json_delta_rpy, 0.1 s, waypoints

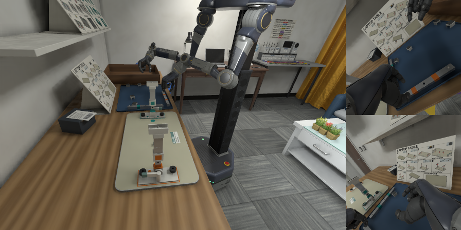R 491 -281 983, 1 81 -59, 100 0 0, 24, tips 15 19 124, 15 74 126, 6 43 74, -10 40 66, -21 39 59. L 401 -95 892, 0 0 -100, -97 23 0, 16, tips 15 -25 124, 15 -68 126, 6 -43 75, -10 -40 66, -22 -39 59. Base. Camera 827 831 1298, -40 -77 -51, -90 43 5

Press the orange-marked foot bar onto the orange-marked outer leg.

{"right": {"position": {"x": 0.4, "y": 0.3, "z": -0.2}, "rotation": {"roll": -0.1, "pitch": 0.1, "yaw": -0.1}, "grip": 0.26, "thumb": {"thumb_x": 0.2, "thumb_y": -0.2, "thumb_z": 0.0}, "index": {"index_x": -0.2, "index_y": 0.1, "index_z": -0.1}, "middle": {"middle_x": 0.4, "middle_y": 0.5, "middle_z": -0.4}, "ring": {"ring_x": -0.1, "ring_y": -0.1, "ring_z": 0.0}, "little": {"little_x": 0.3, "little_y": 0.0, "little_z": 0.0}}, "left": {"position": {"x": 1.1, "y": -4.4, "z": -19.6}, "rotation": {"roll": 0.0, "pitch": -0.5, "yaw": -0.1}, "thumb": {"thumb_x": 0.4, "thumb_y": 0.5, "thumb_z": 0.0}, "index": {"index_x": 0.4, "index_y": -0.1, "index_z": -0.8}, "middle": {"middle_x": -0.1, "middle_y": 0.0, "middle_z": 0.2}, "ring": {"ring_x": 0.0, "ring_y": -0.1, "ring_z": -0.1}, "little": {"little_x": 0.2, "little_y": 0.0, "little_z": -0.1}}, "base": {"forward": 0.0, "left": -0.6, "turn_left": 0.0}}
